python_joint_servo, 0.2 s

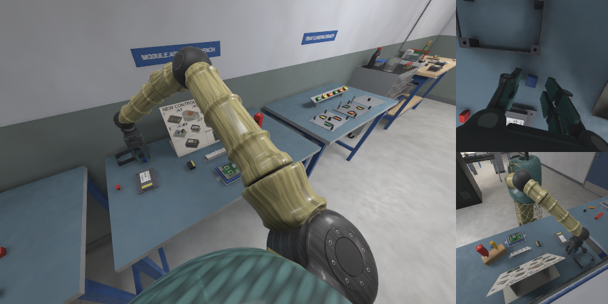R joints 114 14 31 72 -43 -55 46, 917 -144 902, 1 0 -100, -28 -96 0, 46. Torso joints 659. Base. Head -43 42. Camera 112 -58 1514, 54 -51 -67, -68 -73 0
arm.servo_j([1.992, 0.236, 0.546, 1.258, -0.750, -0.957, 0.809])
arm.gripper.move(0.046)
torso.move(0.659)
base.move(0.000, 0.000, 0.000)
head.move(-0.752, 0.734)

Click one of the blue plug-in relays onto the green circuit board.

arm.servo_j([1.972, 0.242, 0.558, 1.253, -0.773, -0.950, 0.820])
head.move(-0.749, 0.734)
